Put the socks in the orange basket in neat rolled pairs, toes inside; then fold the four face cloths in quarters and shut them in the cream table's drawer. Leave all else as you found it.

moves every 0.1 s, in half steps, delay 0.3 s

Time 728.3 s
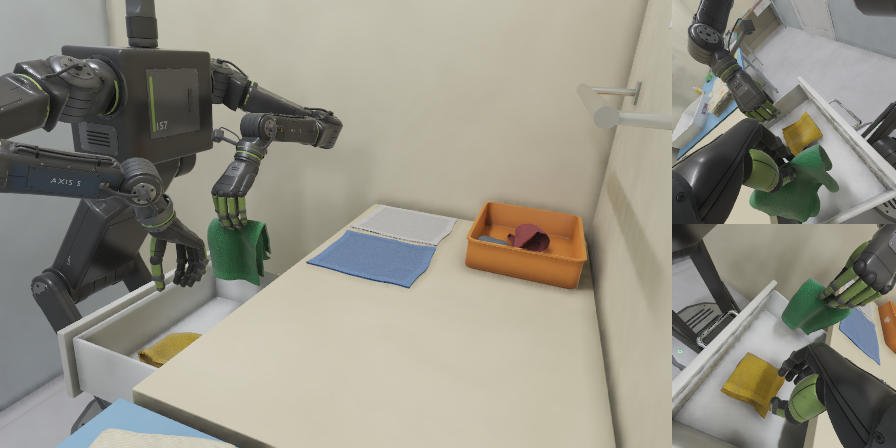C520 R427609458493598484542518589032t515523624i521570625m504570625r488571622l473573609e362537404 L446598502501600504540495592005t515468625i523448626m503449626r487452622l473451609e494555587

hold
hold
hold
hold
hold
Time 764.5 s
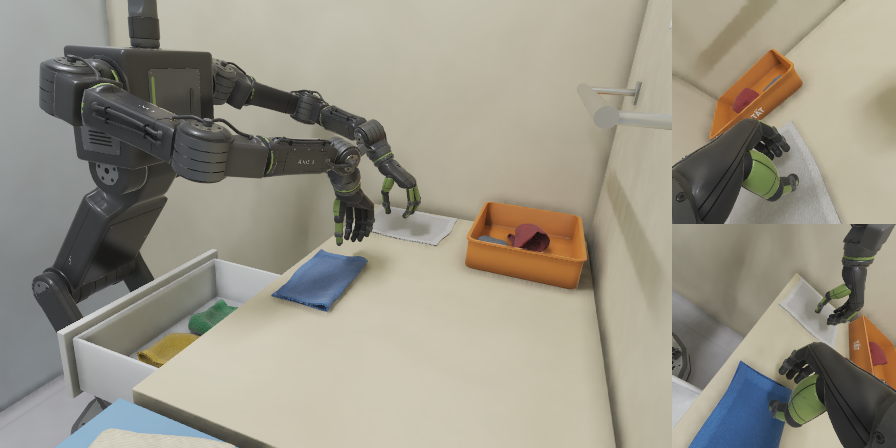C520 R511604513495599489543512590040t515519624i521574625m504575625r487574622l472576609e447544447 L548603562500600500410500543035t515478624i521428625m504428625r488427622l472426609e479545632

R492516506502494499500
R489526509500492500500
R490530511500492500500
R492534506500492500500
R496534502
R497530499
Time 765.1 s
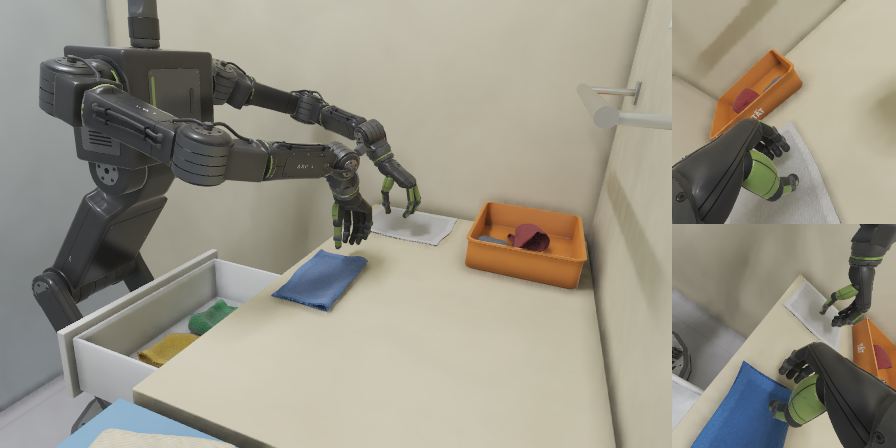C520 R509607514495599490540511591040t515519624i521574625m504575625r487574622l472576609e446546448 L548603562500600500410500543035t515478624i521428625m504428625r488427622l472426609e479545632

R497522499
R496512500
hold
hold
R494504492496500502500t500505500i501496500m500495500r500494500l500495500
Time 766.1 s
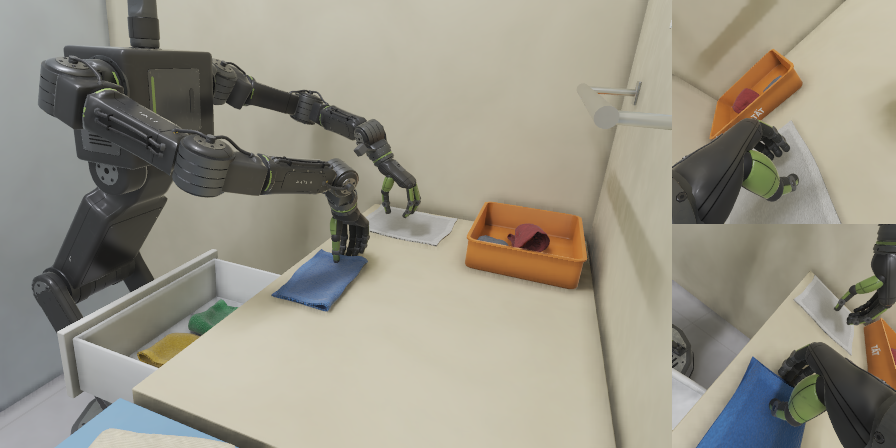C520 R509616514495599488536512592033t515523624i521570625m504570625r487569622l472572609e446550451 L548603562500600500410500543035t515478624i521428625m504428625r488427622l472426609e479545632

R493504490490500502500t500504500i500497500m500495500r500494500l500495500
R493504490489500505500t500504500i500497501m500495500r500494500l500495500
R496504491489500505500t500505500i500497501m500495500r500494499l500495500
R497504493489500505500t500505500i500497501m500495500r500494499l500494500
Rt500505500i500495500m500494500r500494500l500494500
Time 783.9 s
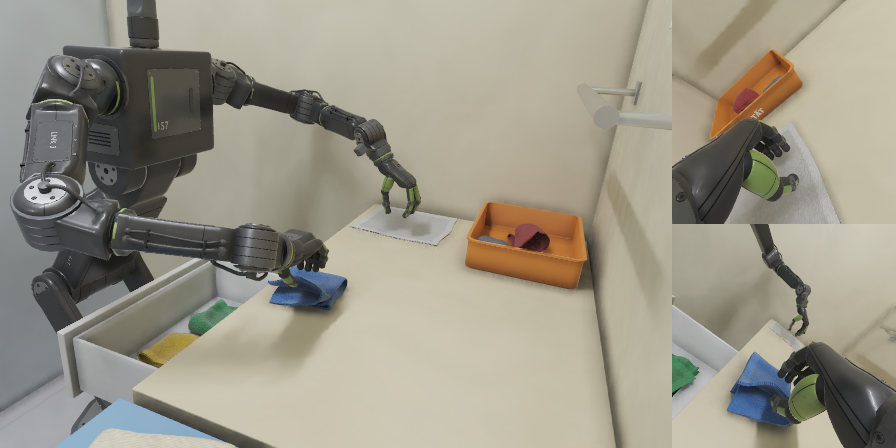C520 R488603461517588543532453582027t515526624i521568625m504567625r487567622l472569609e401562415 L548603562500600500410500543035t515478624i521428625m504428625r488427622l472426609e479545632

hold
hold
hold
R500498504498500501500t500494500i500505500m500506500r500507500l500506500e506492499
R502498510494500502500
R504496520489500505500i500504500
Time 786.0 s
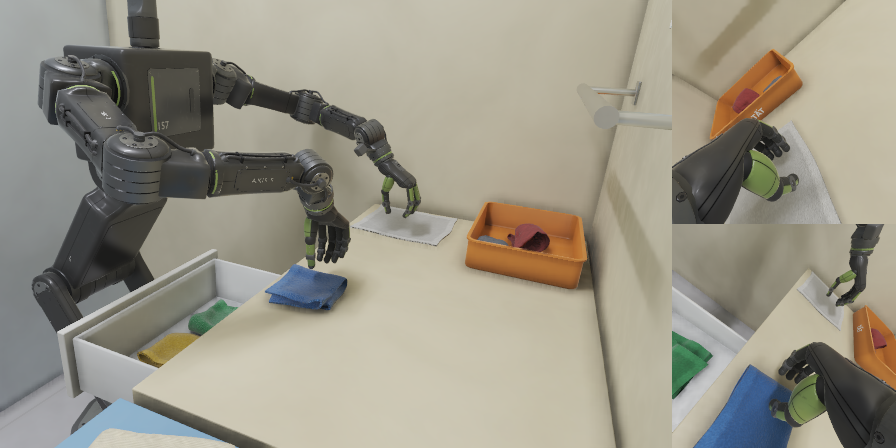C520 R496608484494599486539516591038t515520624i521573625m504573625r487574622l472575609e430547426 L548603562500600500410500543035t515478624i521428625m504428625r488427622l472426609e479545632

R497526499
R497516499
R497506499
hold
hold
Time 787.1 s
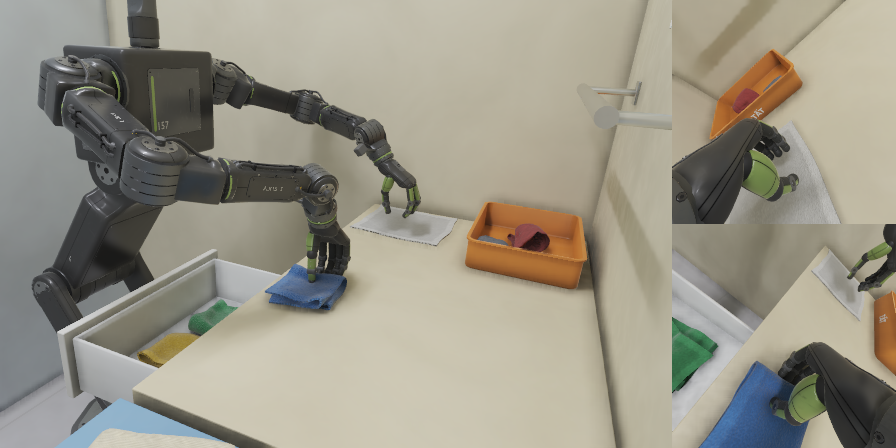C520 R496615484490597477538525589031t515524624i521569625m504570625r487570622l472571609e433549430 L548603562500600500410500543035t515478624i521428625m504428625r488427622l472426609e479545632

R495502493489500505500i500497500m500496500r500495500l501494500
R496502495493500503500t500503500m500496500r500495500l500495500
Rt500504500i500498500m500496500r500494500l500495500
Ri500498501m500495500r500494500l500495500
Rt500505500i500498501m500495500r500494500l500495500
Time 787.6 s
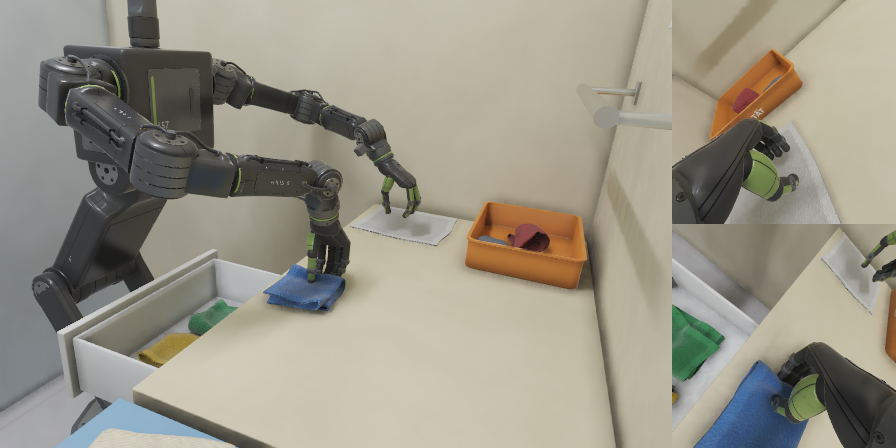C520 R496616482486594468537535586022t515527624i521563625m504564625r487562622l473562609e436547432 L548603562500600500410500543035t515478624i521428625m504428625r488427622l472426609e479545632

Rt500505500i500497500m500495500r500494500l500495500
Rt500506500i500495500m500495500r500494500l500495500
Rt500507500i500495500m500494500r500494500l500494500
Rt500503500i500494500m500494500r501495499
Rt500503499i500493499m500493499
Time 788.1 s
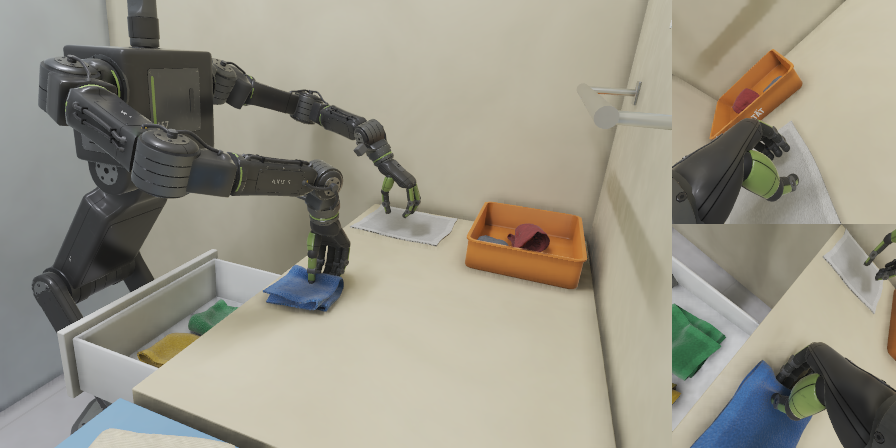C520 R495616482486593467537536586014t515529625i521559626m504557626r487552622l472554609e436546433 L548603562500600500410500543035t515478624i521428625m504428625r488427622l472426609e479545632

Ri500492499m500492499
Ri500493499r500499500
Ri500493498
Rt501515497m501496497
Rt501523495i499492497m501494497
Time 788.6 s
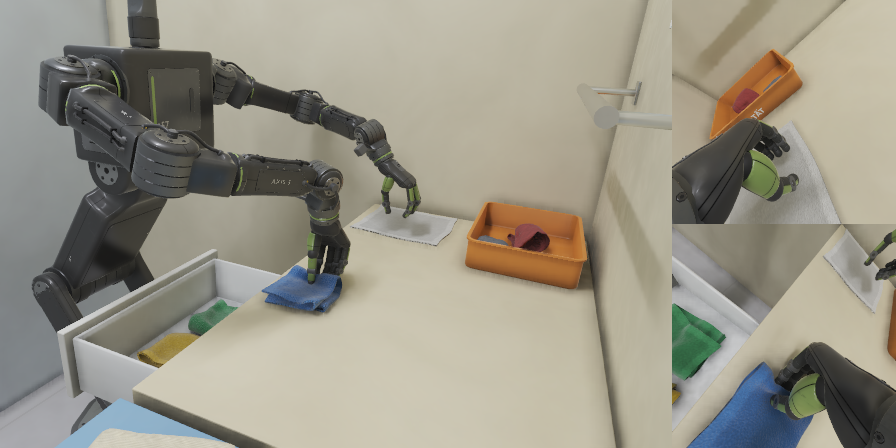C520 R496616482486593467537536586010t515526626i521552626m504551627r488548622l472549609e436547433 L548603562500600500410500543035t515478624i521428625m504428625r488427622l472426609e479545632

Rt502527492i499490496m501493496
hold
Rt502525492
R497496499m500491496
R496492500502500499500
R496482500504500498500
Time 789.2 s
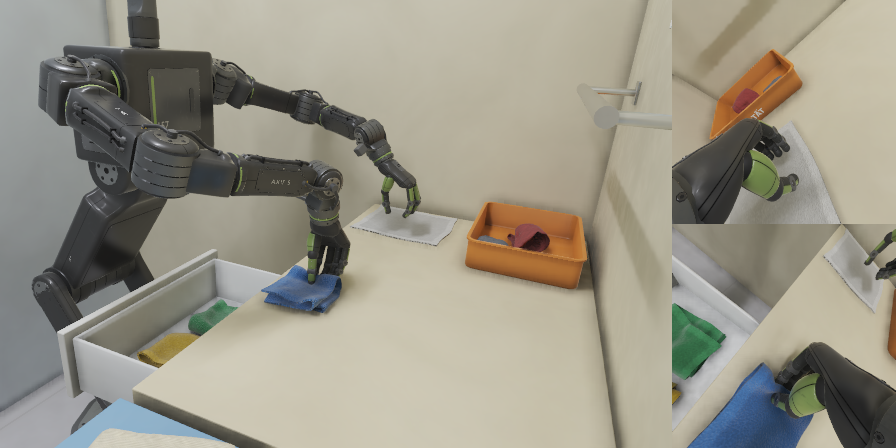C520 R495616482485593467537536586006t515530625i522551626m504551627r488547622l472549609e436546433 L548603562500600500410500543035t515478624i521428625m504428625r488427622l472426609e479545632

R497472499507500495500i498489495
R497460499508500494500
R497452499511500495500e490480482
R493442494511500495500
R488432488513500494500
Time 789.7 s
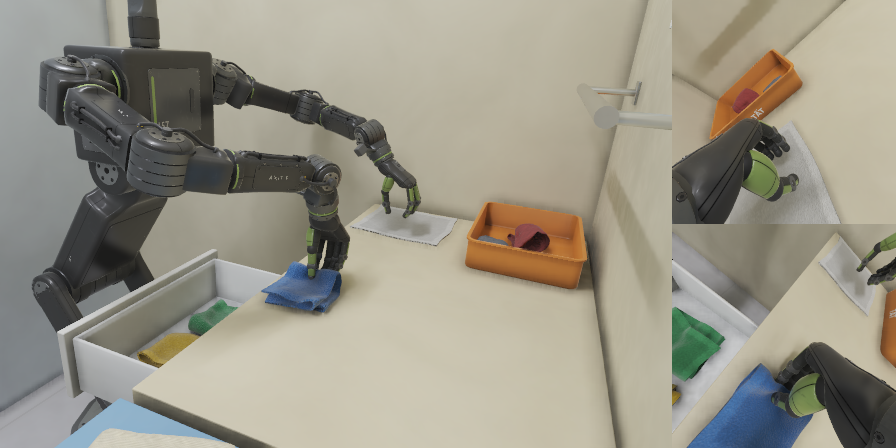C520 R495610482488595470538532587005t515531625i521552626m503551627r488547622l472549609e434545430 L548603562500600500410500543035t515478624i521428625m504428625r488427622l472426609e479545632

R483430481515500494500
R478434475515500494500
R470444472514500496500
R464454472512500497500
R453464472509500496500
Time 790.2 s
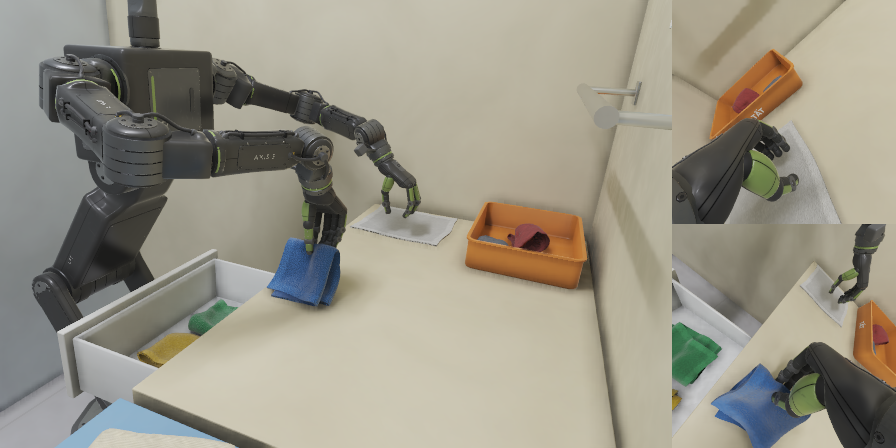C520 R493596480493598481539521590005t515531625i521552626m503551627r488547622l472549609e429540423 L548603562500600500410500543035t515478624i521428625m504428625r488427622l472426609e479545632

R440468472509500496500
R431476471510500498500e433490461
R429484472508500499500
R431492476506500498500
R431498478i499487495
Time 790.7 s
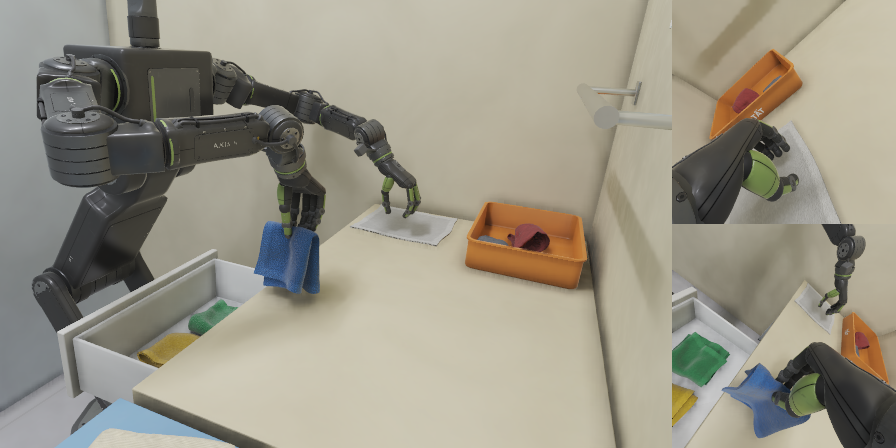C520 R481585472497599490539510591005t515532625i521552626m503551628r488547622l472549609e415538413 L548603562500600500410500543035t515478624i521428625m504428625r488427622l472426609e479545632

R430502478
R428500481
R427500482
R427502482503500501500
R429504483
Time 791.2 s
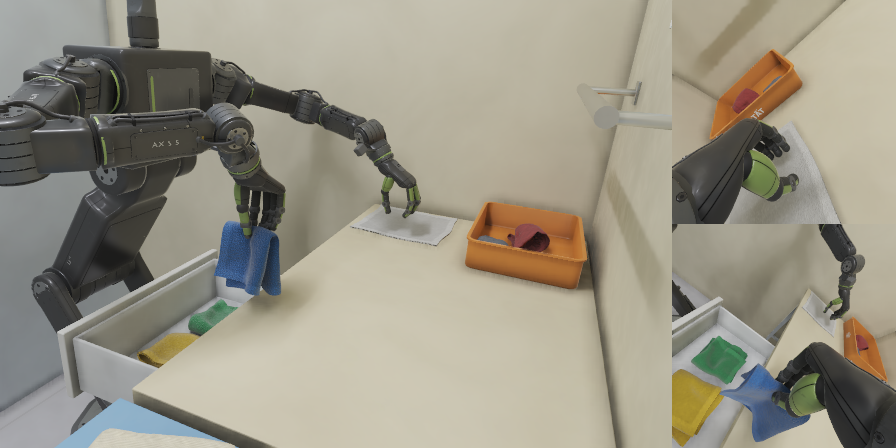C520 R461584465498600494539507592005t515532625i521552626m503551628r488547622l472549609e392536404 L548603562500600500410500543035t515478624i521428625m504428625r488427622l472426609e479545632

R432504484
R438504483
R443506484
R447518484500500500500
R452532484
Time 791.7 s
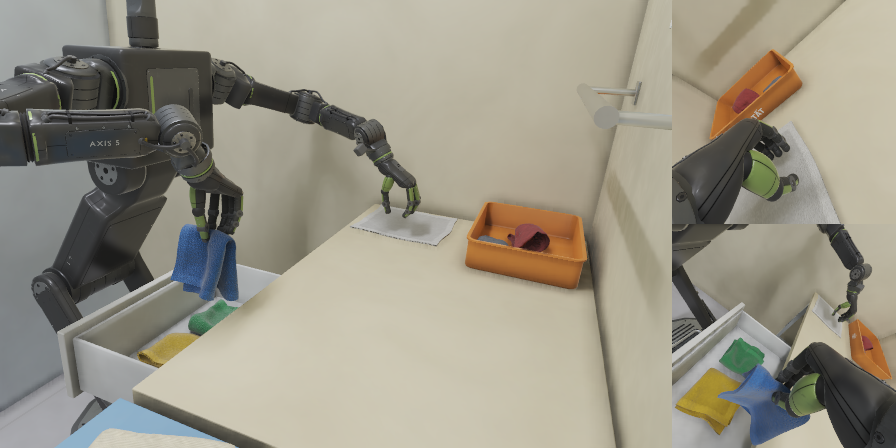C520 R443585460498600495540506592005t515532625i521552626m503551628r488547622l472549609e372533403 L548603561500600500410500543035t515478624i521428625m504428625r488427622l472426609e479545632

R459542485498500501500
R465546489
R473542492
R480536494
R485524496498500501500
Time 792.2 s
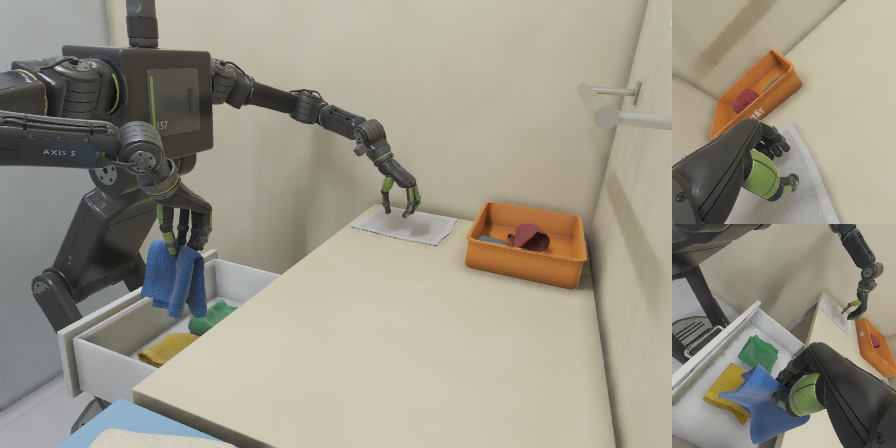C520 R431594456498600494540506592005t515532625i521552626m503551628r488547622l472549609e359531404 L548603561500600500410500543035t515478624i521428625m504428625r488427622l472426609e479545632

R489514496
R493506499
hold
hold
hold
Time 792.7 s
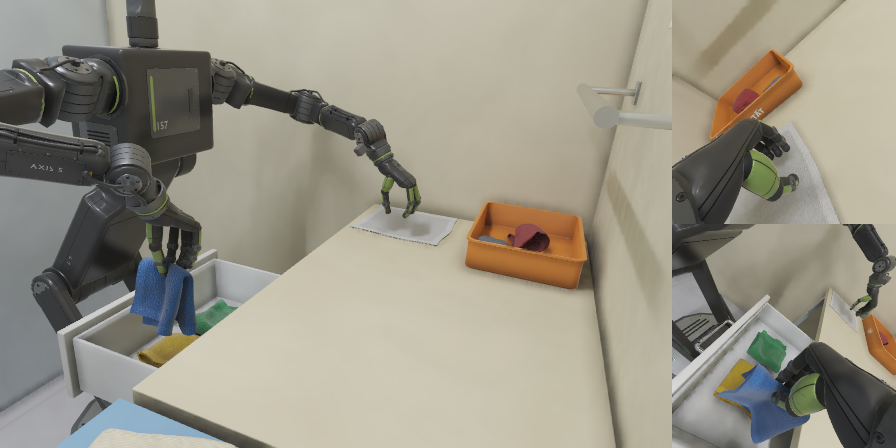C520 R428601455497600493539507592005t515532625i521552626m503551628r488547622l472549609e356531405 L548603561500600500410500543035t515478624i521428625m504428625r488427622l472426609e479545632

hold
hold
hold
hold
hold
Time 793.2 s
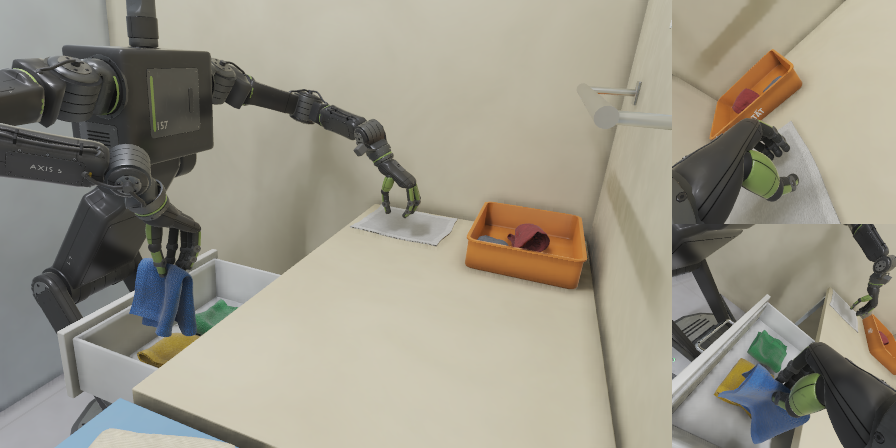C520 R428601455497600493539507592005t515532625i521552626m503551628r488547622l472549609e356531405 L548603561500600500410500543035t515478624i521428625m504428625r488427622l472426609e479545632

hold
hold
hold
hold
hold
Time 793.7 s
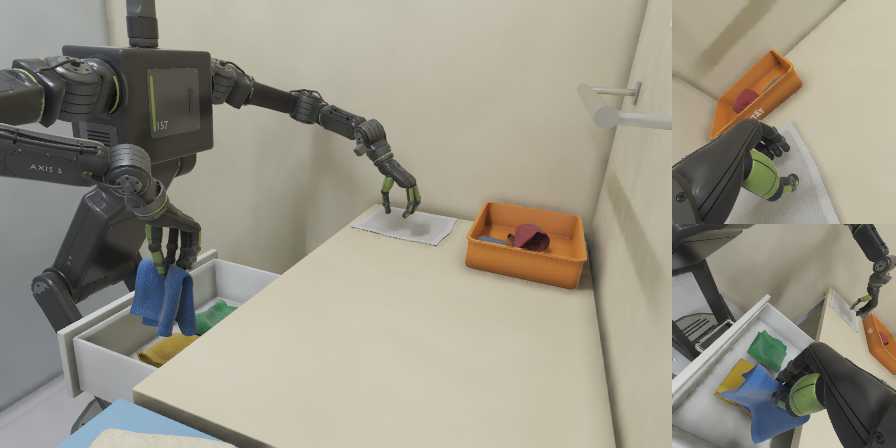C520 R428601455497600493539507592005t515532625i521552626m503551628r488547622l472549609e356531405 L548603561500600500410500543035t515478624i521428625m504428625r488427622l472426609e479545632

hold
hold
hold
hold
hold
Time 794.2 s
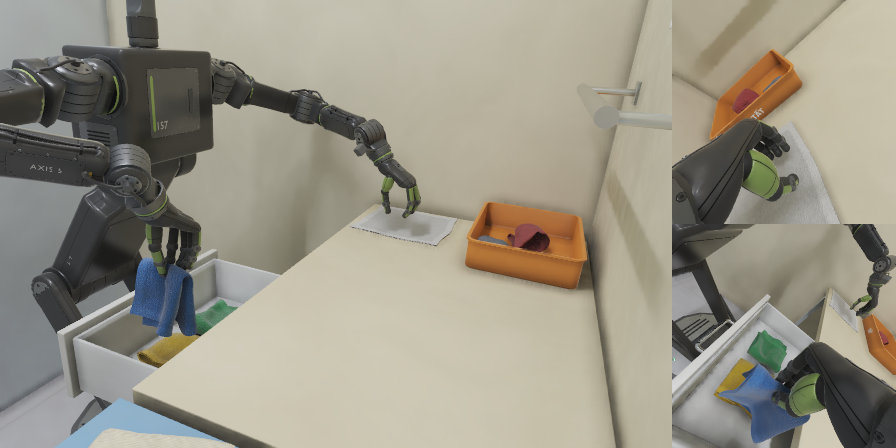C520 R428601455497600493539507592005t515532625i521552626m503551628r488547622l472549609e356531405 L548603561500600500410500543035t515478624i521428625m504428625r488427622l472426609e479545632

R500500500
R500504500
R500508500498500501500
R500512500
R500516500496500502500
R499520498494500502500
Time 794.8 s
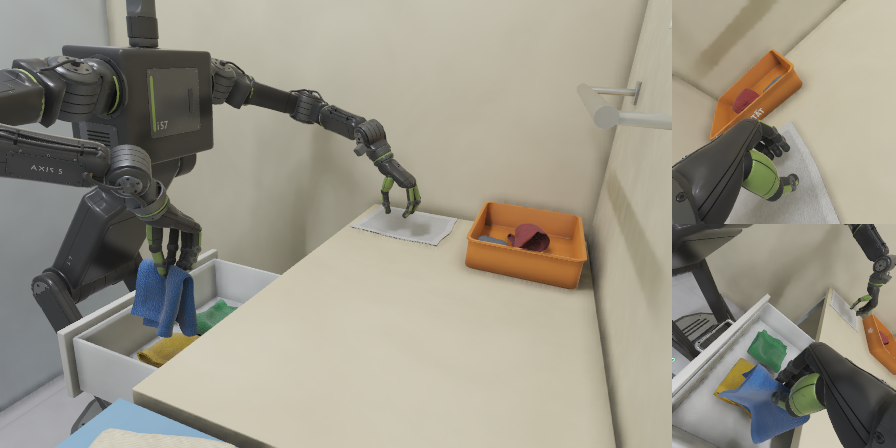C520 R428601455497600493539507592005t515532625i521552626m503551628r488547622l472549609e357532405 L548603561500600500410500543035t515478624i521428625m504428625r488427622l472426609e479545632

R499526498494500502500
R499530498493500503500
R498530496492500501500
R498530494492500501500
R494532492489500505500
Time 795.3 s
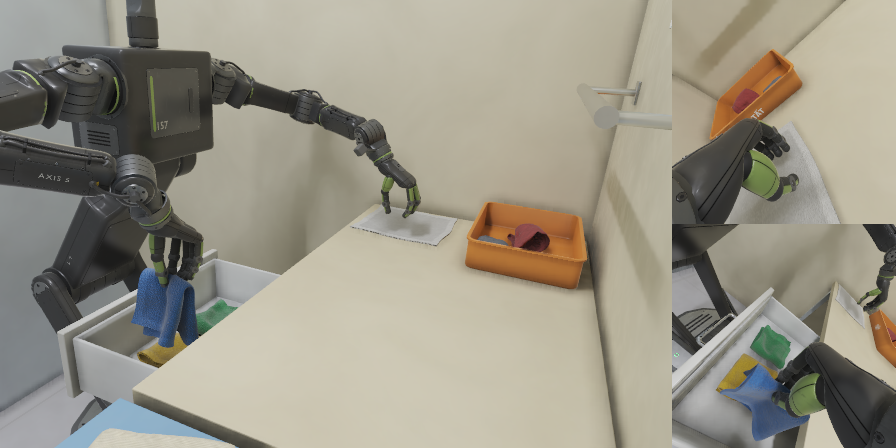C520 R428607454495599489539512591005t515532625i521552626m503551628r488547622l472549609e360534404 L548603561500600500410500543035t515478624i521428625m504428625r488427622l472426609e479545632

R493532488487500506500
R492530486485500506500
R492530486485500506500e516508497
R496530495487500506500e525510498
R502528504486500504500
